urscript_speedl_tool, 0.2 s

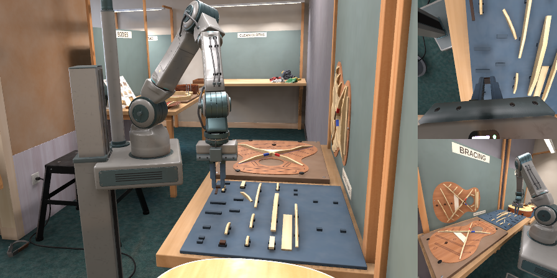R 16 382 1022, 1 100 -1, 99 -1 -12, 13. Base. Camera 482, -1 24 97, 100 3 0

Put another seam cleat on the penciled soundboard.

speedl(in_tool([0.230, 0.056, -0.005, 0.00, 0.03, -0.23]), a=5)
rq_move(234)
set_base([0.000, 0.000, 0.00])
